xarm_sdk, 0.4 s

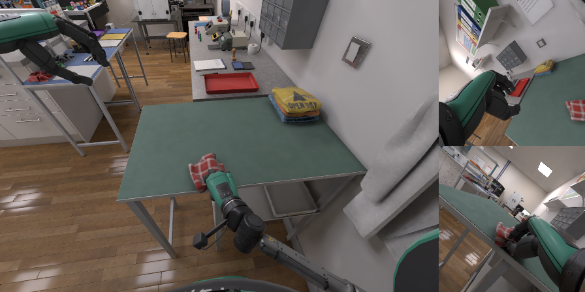R 394 -24 925, 57 15 -81, 78 23 59, 0, tips 17 45 122, 21 59 126, 3 58 125, -13 52 122, -28 54 109. L 477 189 1271, 34 -40 -85, -54 66 -53, 33, tips 14 -23 124, 21 -71 125, 4 -71 125, -13 -72 122, -27 -74 109. Base. Head -8 45. Camera 91 -11 1423, 68 -10 -72, -14 -99 0
right.set_servo_cartesian([393.6, -24.1, 924.5, 144.1, 0.5, 105.9])
right.set_gripper_position(0)
right.move_thumb(16.9, 44.8, 121.7)
right.move_index(20.9, 59.5, 125.9)
right.move_middle(3.2, 58.3, 125.4)
right.move_ring(-13.0, 51.9, 122.0)
right.move_little(-27.9, 54.4, 109.5)
left.set_servo_cartesian([477.5, 189.3, 1271.4, -148.2, 0.3, -140.5])
left.set_gripper_position(294)
left.move_thumb(14.5, -22.9, 124.3)
left.move_index(20.9, -71.2, 125.2)
left.move_middle(3.6, -70.9, 124.9)
left.move_ring(-12.8, -71.7, 121.7)
left.move_little(-27.1, -73.8, 109.4)
base.move(0.0, 0.0, 0.0)
head.move(-8.0, 45.0)

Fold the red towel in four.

right.set_servo_cartesian([394.0, -14.8, 922.8, 144.1, 0.5, 106.6])
right.move_thumb(18.6, 64.1, 112.6)
right.move_index(19.7, 42.8, 119.6)
right.move_middle(4.1, 49.2, 121.2)
right.move_ring(-13.0, 51.7, 121.9)
right.move_little(-27.9, 54.3, 109.5)
left.set_servo_cartesian([478.0, 189.3, 1271.2, -148.2, 0.3, -140.5])
left.set_gripper_position(296)
left.move_thumb(14.6, -22.6, 124.3)
left.move_index(20.9, -71.3, 125.2)
left.move_middle(3.7, -71.0, 124.9)
left.move_ring(-12.8, -71.8, 121.7)
left.move_little(-27.1, -74.0, 109.4)
base.move(0.1, 0.0, 0.0)
